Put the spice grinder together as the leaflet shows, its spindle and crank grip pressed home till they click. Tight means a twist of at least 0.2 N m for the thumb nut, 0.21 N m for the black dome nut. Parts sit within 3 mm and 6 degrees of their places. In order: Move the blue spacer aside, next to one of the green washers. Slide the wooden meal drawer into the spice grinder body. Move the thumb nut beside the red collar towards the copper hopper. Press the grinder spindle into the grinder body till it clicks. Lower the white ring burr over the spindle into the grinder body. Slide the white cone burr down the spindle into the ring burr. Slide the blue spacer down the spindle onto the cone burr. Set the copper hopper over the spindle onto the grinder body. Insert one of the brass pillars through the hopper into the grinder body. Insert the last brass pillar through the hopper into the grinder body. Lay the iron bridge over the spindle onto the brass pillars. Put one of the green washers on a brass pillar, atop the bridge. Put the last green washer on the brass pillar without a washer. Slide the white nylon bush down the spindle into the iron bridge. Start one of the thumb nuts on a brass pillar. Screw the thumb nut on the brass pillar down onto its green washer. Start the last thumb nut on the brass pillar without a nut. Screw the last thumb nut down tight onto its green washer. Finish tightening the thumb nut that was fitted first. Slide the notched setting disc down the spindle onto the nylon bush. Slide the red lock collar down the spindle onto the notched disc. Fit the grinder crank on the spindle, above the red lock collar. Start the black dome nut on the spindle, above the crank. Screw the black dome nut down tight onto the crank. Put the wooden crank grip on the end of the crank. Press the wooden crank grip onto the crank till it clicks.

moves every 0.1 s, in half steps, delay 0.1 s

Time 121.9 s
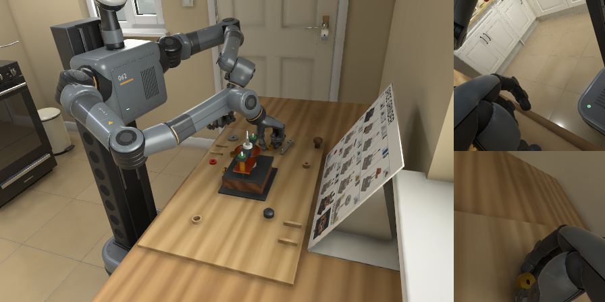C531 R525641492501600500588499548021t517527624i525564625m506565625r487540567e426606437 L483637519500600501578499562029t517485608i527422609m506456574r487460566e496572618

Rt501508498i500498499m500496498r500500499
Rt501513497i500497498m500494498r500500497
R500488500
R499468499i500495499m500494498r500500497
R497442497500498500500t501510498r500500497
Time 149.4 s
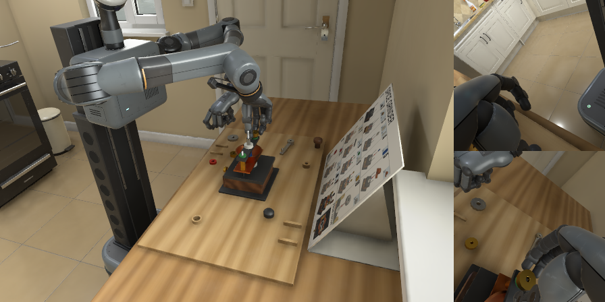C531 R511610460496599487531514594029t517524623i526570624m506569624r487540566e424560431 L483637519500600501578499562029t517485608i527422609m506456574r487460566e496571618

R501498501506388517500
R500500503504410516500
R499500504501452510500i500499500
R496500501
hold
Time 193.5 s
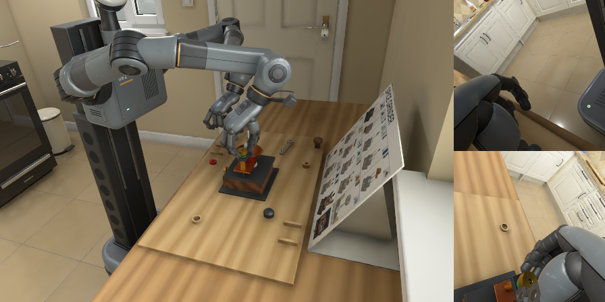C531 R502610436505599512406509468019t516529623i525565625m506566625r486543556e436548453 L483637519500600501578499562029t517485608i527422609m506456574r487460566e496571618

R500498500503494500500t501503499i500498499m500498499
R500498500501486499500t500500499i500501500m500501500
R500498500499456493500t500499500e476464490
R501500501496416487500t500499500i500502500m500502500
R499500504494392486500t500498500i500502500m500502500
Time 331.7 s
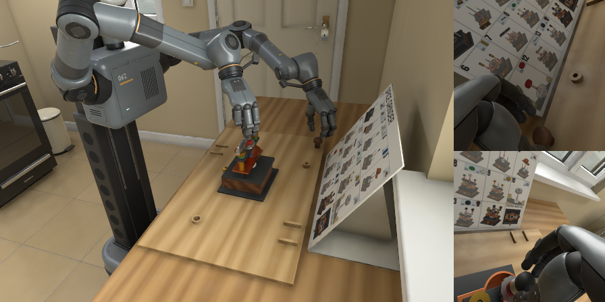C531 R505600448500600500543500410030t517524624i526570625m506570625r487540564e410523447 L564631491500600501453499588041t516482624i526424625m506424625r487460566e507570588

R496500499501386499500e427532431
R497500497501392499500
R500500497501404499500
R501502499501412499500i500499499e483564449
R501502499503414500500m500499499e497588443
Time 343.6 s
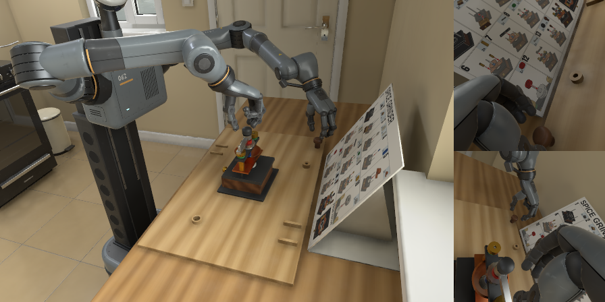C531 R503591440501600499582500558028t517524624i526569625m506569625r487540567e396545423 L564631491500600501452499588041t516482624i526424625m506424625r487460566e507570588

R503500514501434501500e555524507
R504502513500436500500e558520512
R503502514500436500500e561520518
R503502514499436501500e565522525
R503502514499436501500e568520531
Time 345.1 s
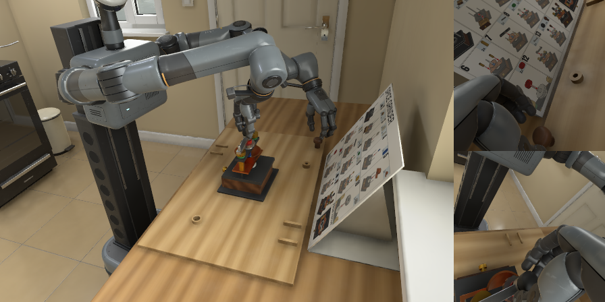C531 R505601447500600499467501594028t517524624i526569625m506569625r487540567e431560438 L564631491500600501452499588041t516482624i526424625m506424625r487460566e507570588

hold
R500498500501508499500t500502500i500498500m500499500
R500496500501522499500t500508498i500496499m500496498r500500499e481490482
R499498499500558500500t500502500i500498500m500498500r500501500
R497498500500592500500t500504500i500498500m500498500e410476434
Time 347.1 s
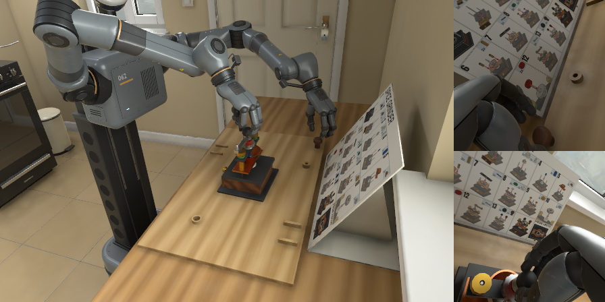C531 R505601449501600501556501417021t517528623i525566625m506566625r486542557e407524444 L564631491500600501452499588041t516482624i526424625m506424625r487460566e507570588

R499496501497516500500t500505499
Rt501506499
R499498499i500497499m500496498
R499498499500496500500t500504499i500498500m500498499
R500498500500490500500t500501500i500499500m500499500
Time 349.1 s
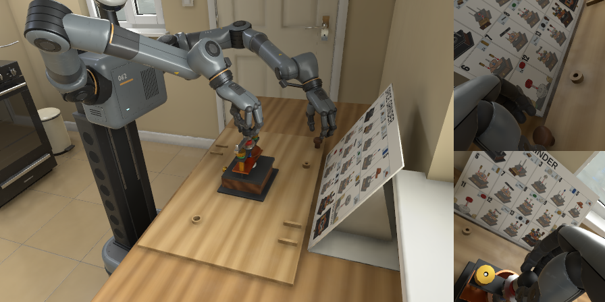C531 R505601449500600500583500444018t517530623i525564624m506566625r487540564e401526438 L564631491500600501452499588041t516482624i526424625m506424625r487460566e507570588

R501500499500558500500t502524491i499488496m500486494r500500497
R501500499499566499500t502523492m500486495e544484544
R500498500499556499500i499489497r500500497
R499498499500530500500
Rm500486494r500501497 L499500499
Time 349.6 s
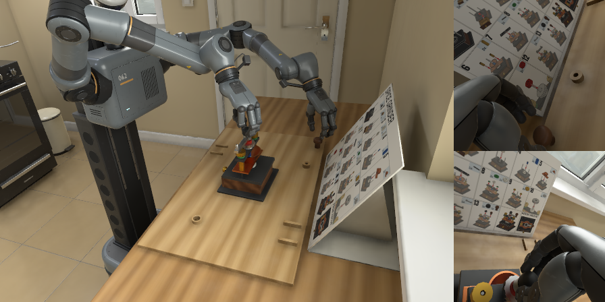C531 R506601449501600500549499413018t517530623i525564624m506566625r487540560e409524445 L565631491500600501452499588041t516482624i526424625m506424625r487460566e507570588

hold
Rt503525491i499489496m500485494
R497500500499496501500t501516495i499493498m500491497
R497500500499490501500t500503500i500499500m500498500r500500501
R497498500500474500500t500499500i500501500m500501500
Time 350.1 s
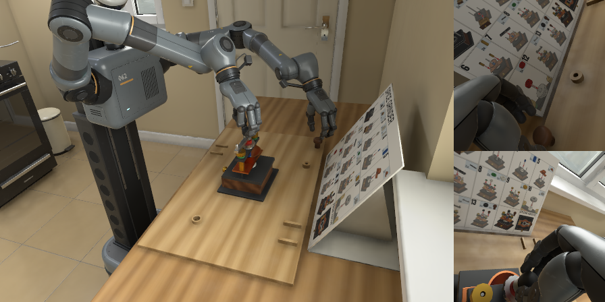C531 R506601449500600499551499414019t517529623i525564625m506566625r487541558e409524445 L565631491500600501452499588041t516482624i526424625m506424625r487460566e507570588

R496500499501446501500t500499500i500501500m500502500
R496500499501424501500t500499500i500502500e447516454
R496500499501414499500t499498500i500502500m500502500
R497500500501426499500t499496500i500503500m500503500
R499500499501460499500t500497499m500502499
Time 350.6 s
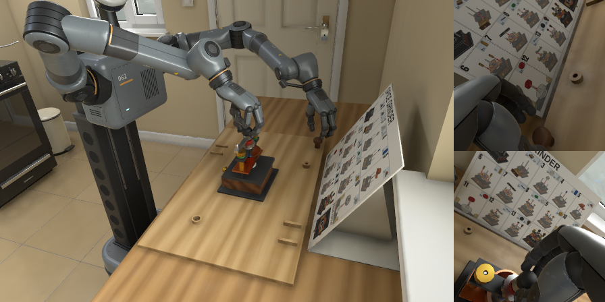C531 R505601449500600499591500459027t517526624i525569625m506569625r487541559e398529434 L564631490500600501453499588041t516482624i526424625m506424625r487460566e507570588

R501498501500486500500 L500500503
L501500504
Rr500499504
R500500500t499503501i499494500m500496501r500499508
R499500499t499509501m500490501 L497500497
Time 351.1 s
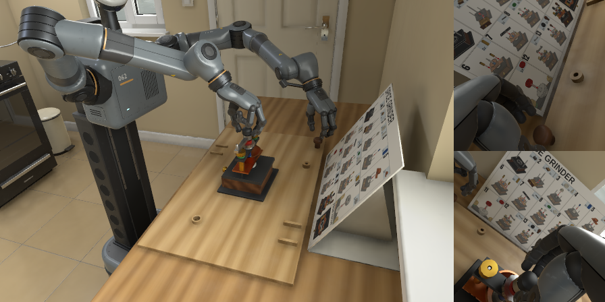C531 R505601449500600499594500465028t517524623i525568625m506570625r487540563e397529434 L564631491500600501452499588041t516482624i526424625m506424625r487460566e507570588

R499500499t500510501i499493500m500489500
Rt500502500i500498499m500499499
Rt501510497i499492498m500494497r500500499
Rt503523491i499487495m500488494r500500497
R500500500500516500500t504532487i499482494m500483493e507490510
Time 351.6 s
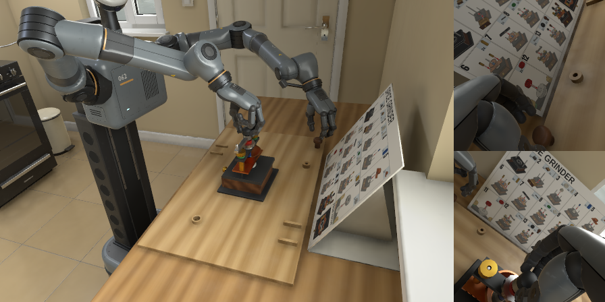C531 R505601449500600499594500465020t516528624i525565625m506565625r487540566e397529434 L564631491500600501452499588041t516482624i526424625m506424625r487460566e507570588

R500500500500552500500t504532486i499482493m500483492r500500497
R501498501499580499500t505534485i498480493m500482492r500500497e544472546
R501498501499592499500r500500497
R501498501499580499500r500500497e554482553
R500498500500544500500t505532486i498481493r500500497
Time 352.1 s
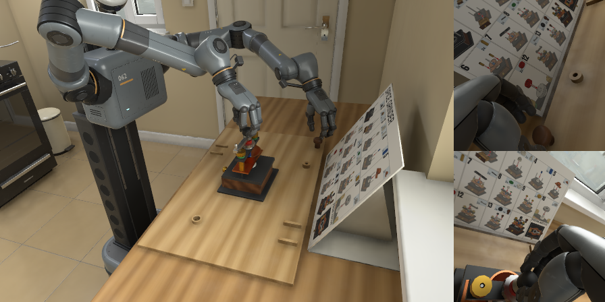C531 R506601449501600500554499416018t516530623i525564625m506565625r487540560e408524444 L564631491500600501452499588041t516482624i526424625m506424625r487460566e507570588

Rt505531487i499482493m500483492
R497498500500502500500t505529488i499483494m500484493r500501498 L499498499
hold
R499498501t505528489i499484494r500501499
Rt503518494i499490497m500490496
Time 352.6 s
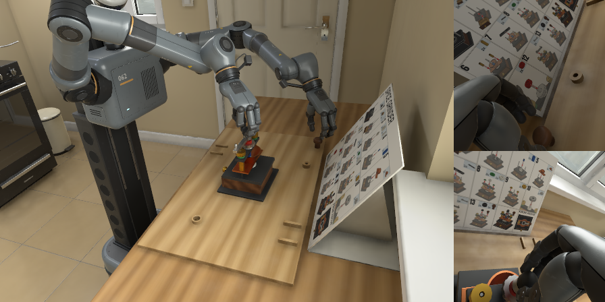C531 R506601449501600499549499413018t515529623i525564625m506565625r487541557e409524446 L564631491500600501452499588041t516482624i526424625m506424625r487460566e507570588

Rt501503500i500498500m500498500
Rt500499500i500501500m500501500r500499501
Rt500499500i500501500m500501500
Rt500499499i500502499m500502499
R500496500t500498500i500502500m500502500
R499488499t500497500i500503500m500504500
R499472499i500503500m500503500
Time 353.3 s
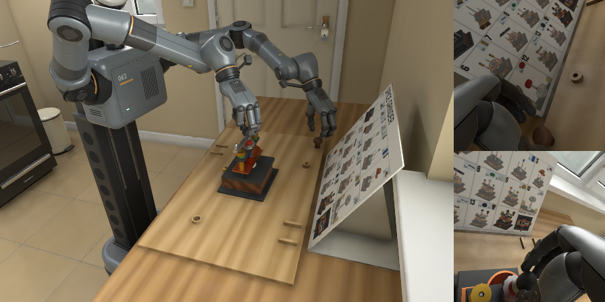C531 R505600449501600499549499413026t515526623i525568625m506569625r487540558e409523446 L564631491500600501452499588041t516482624i526424625m506424625r487460566e507570588

R497462494500494500500i500501500m500500499r500500503
R493460484500478500500t501500500r500500505
R486472472500462500500r500499506
R481492462500452500500m500499500r500500505e442512457
R480510458501446501500e442520454
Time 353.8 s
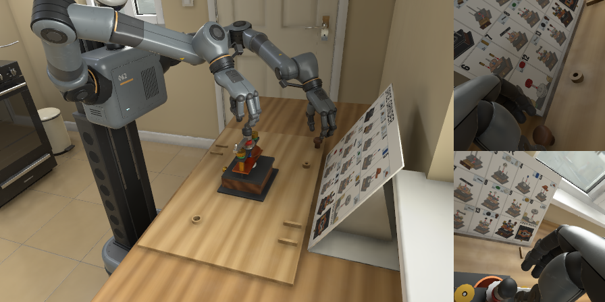C531 R504592445501600499565499424028t516524623i526569625m506569624r487540564e402523441 L564631491500600501452499588041t516482624i526424625m506424625r487460566e507570588

R480516458501444501500r500501502e443528452
R481524465500452500500r500500501e453532459
R486540475500466500500e473528470
R493548484500480500500e491522480
R497542494e501514490
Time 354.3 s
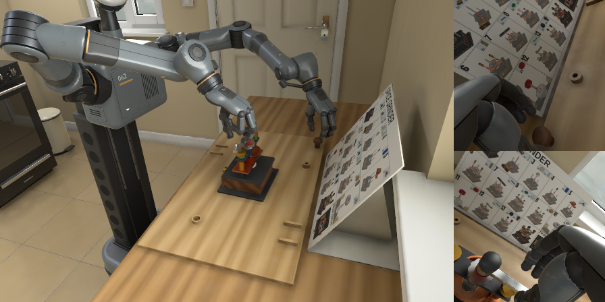C531 R499601435500600499590499457027t516525623i526569625m506569624r487540566e389531430 L564631491500600501452499588041t516482624i526424625m506424625r487460566e507570588

R500530500
hold
R500502500
hold
hold
hold
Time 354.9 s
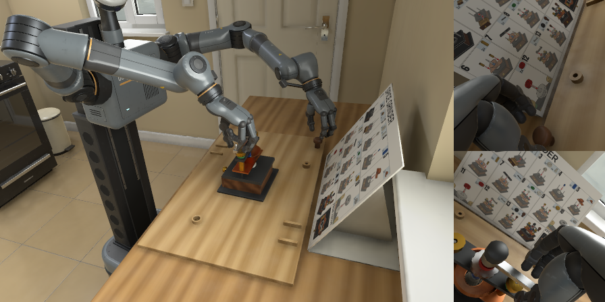C531 R499605435500600499591499458027t516525623i526569625m506569624r487540566e390532429 L564631491500600501452499588041t516482624i526424625m506424625r487460566e507570588

hold
R497502500
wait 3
Rt501504500i499494499m500496500
Rt501505500m500495500
Ri499494500m500495500
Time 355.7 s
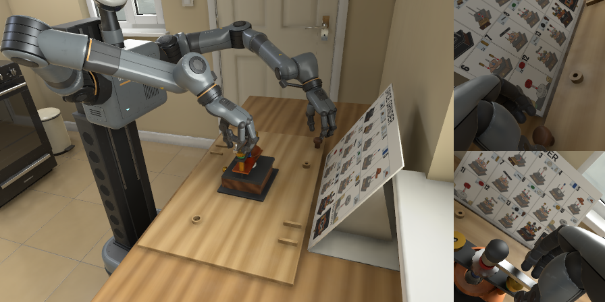C531 R499605435500600499591499458023t517526623i525566625m506567625r487540566e390532429 L564631491500600501452499588041t516482624i526424625m506424625r487460566e507570588

Rt500504500i500496500m500495500
Rt500503500i500496500m500495500
Rt500504500i499495500m500495500
Rt500504500i500499500m500497500
Rt500504500i500501500m500501500
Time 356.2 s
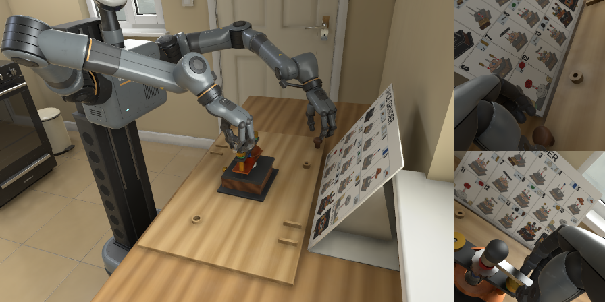C531 R499605435500600499591499458011t517532623i525560625m506560625r487540566e390532429 L564631491500600501452499588041t516482624i526424625m506424625r487460566e507570588

Rt499500500i500499500m500499500
R500500500t500506498i499493498m500495498r500500499
Rt502514495i499488497m500490496r500500497
Rt503522491i499486495m500488494
R500500500500498500500r500500497
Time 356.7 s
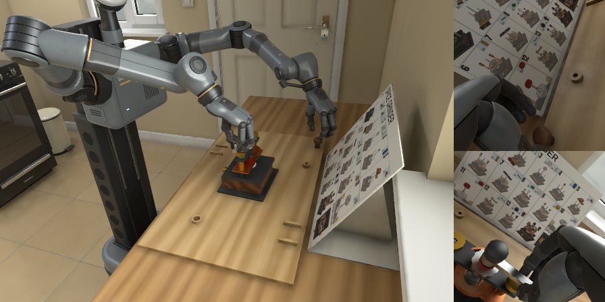C531 R499605435500600499591499458007t517534623i525558625m506558625r487540565e390532429 L564631491500600501452499588041t516482624i526424625m506424625r487460566e507570588

R503500500501494499500t503522492m500489495r500500497
R504500499501490499500r500500497
R504500499500488500500r500500497
R506500500500490500500
Rr500501497
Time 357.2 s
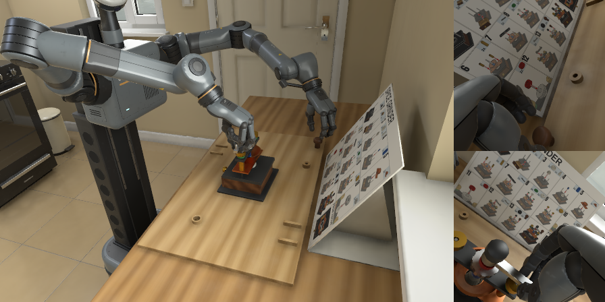C531 R500605435501600500593499465006t517534623i524558625m506557624r487540560e390533428 L564631491500600501452499588041t516482624i526424625m506424625r487460566e507570588

hold
hold
R503500500500496500500r500501499
R504500501500494500500 L501500501
R504500501
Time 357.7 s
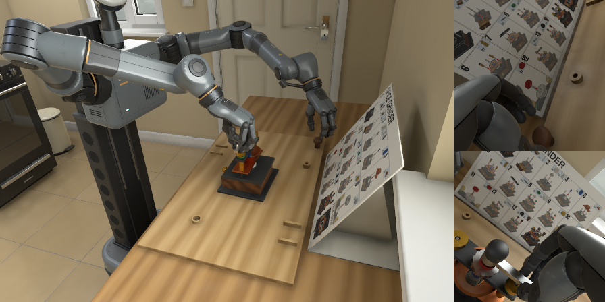C531 R500605435501600500594499467006t517534623i524558625m506557624r487542557e390534428 L564631491500600501453499588041t516482624i526424625m506424625r487460566e507570588

R504500501500498500500
hold
hold
R504500501500498500500
R503500500500496500500
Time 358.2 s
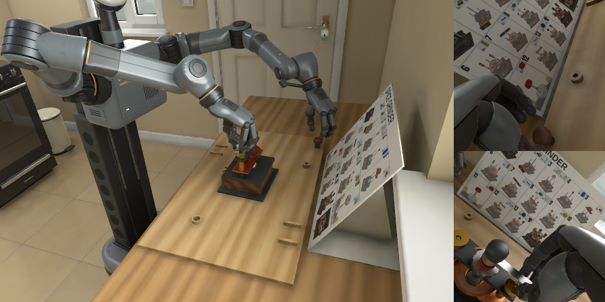C531 R500605434501600500595499469006t517534623i524557625m506557624r487542557e390534428 L564631491500600501452499588041t516482624i526424625m506424625r487460566e507570588

hold
hold
Rt502517494i499491497m500493497r500501499 L499500499
Rt501506498i500497499m500498499r500501500
Rt500499500i500501500m500501500r500499500
Rt500499500i500501500r500499501
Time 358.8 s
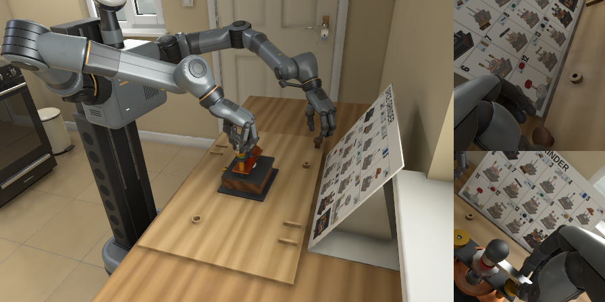C531 R500605434501600500595499470007t517534623i524558625m506557624r486543557e390534428 L564631491500600501452499588041t516482624i526424625m506424625r487460566e507570588

Rt500499500i500502500m500502500
Rt500499500i500503500m500503500
Rt500496500i501507500m500507500r500500501
R500498500t500491499i501510500m500510500r500499505
Rt500491499r500498506
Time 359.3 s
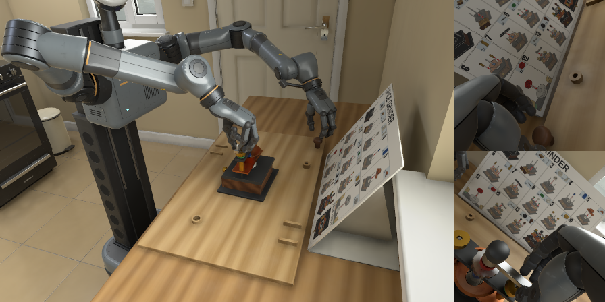C531 R501605435501600500595499470018t517528624i525564625m506562624r487542558e390534428 L564631491500600501452499588041t516482624i526424625m506424625r487460566e507570588

Rt500496500r500499506
R500500500t500501500i500501500m500502500r500500504 L500500500
Rr500500503
hold
R497500500500504500500
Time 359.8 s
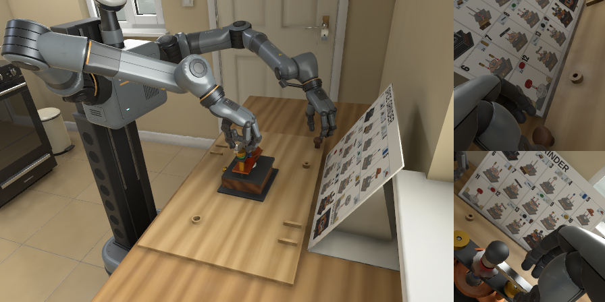C531 R501605435501600500595499470029t517524623i526570625m506569624r487540566e390534428 L564631491500600501452499588041t516482624i526424625m506424625r487460566e507570588

R496498501500508500500
hold
R499494501
R500476503500502500500
R504456510500506500500e499480513
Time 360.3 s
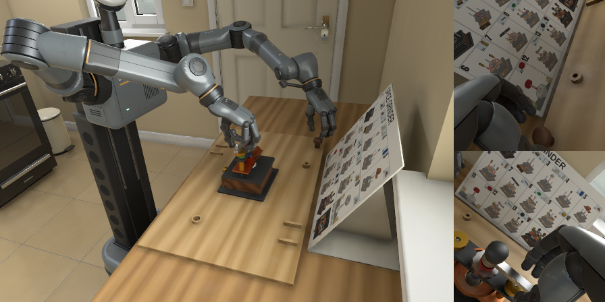C531 R500604435501600500594499467029t517524623i526570625m506569624r487540566e389533429 L564631491500600501452499588041t516482624i526424625m506424625r487460566e507570588

R513446538500518500500e517468528
R522452563500530500500e536462541
R523486565499530501500
R520520551499522501500
R509538525500512500500
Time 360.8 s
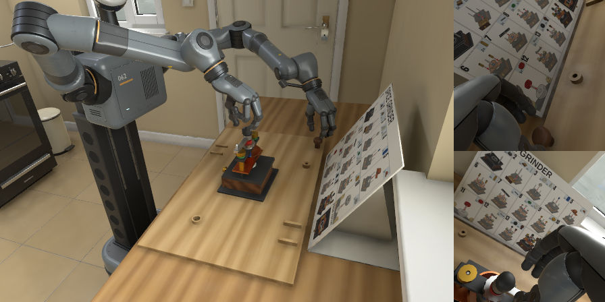C531 R504595447500600500586499449029t517524623i526570625m506569624r487540566e398526437 L564631491500600501452499588041t516482624i526424625m506424625r487460566e507570588

R500536506
R497522497
hold
hold
hold
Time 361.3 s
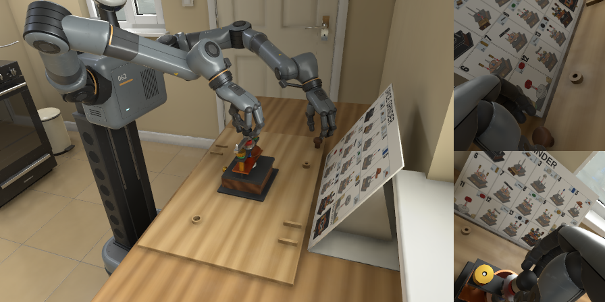C531 R505601449501600500584499446029t517524623i526570625m506569624r487540566e400527437 L564631491500600501452499588041t516482624i526424625m506424625r487460566e507570588

R500500500t500501501i500497500m500498501
Rt500507501i499491500m500493501
Rt500503500i500499500m500498500
Rt501510498i500495499m500496498r500500499
Rt502522492i499489496m500491495r500500497
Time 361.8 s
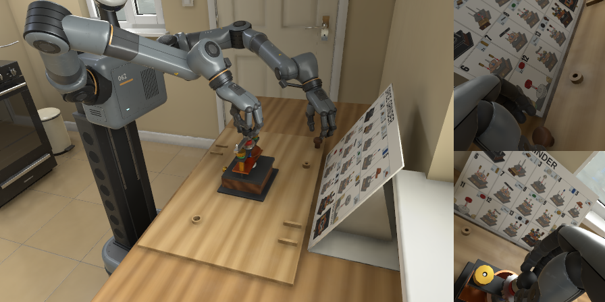C531 R505602449501600500584499446022t517527624i525566625m506566625r487540566e400527437 L564631491500600501452499588041t516482624i526424625m506424625r487460566e507570588

Rt503524491i499487495m500489495
R500498500500506500500t503522492i499488496r500500497
R501498501500528500500t503523492i499487496m500488496r500500497
R501496501500552500500r500500497e534482537
R501496501500564500500r500500497
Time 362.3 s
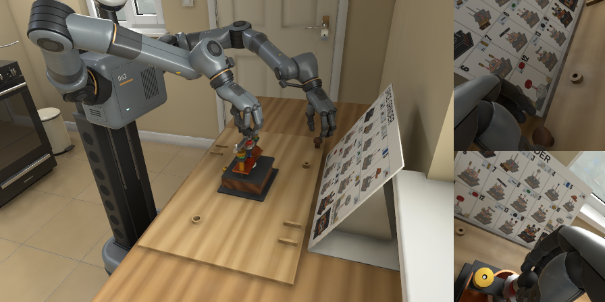C531 R505602449501600500576500435019t516529623i525565624m506566624r487540562e401527438 L564631491500600501452499588041t516482624i526424625m506424625r487460566e507570588

R500498500497562500500r500500497
R500498500497538500500
Rt505523492m500487495r500501498
R497498500500502500500t506525491m500486494
R497498500t507528489i499487495m500484493r500501499
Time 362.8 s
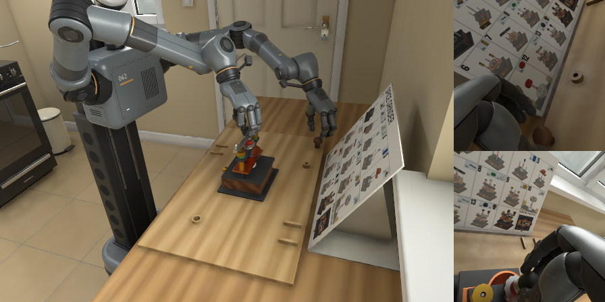C531 R506602449501600499549499413018t515529623i525563624m506566624r487541558e410524446 L564631491500600501452499588041t516482624i526424625m506424625r487460566e507570588

Rt505523492i499489497m500488495
R499496499t501508498i500496499m500496499
Rt500499500i500501500m500501500
Rt500498500i500501500m500501500r500499501
Rt500499500i500502500m500502500
Rt500499500m500502500
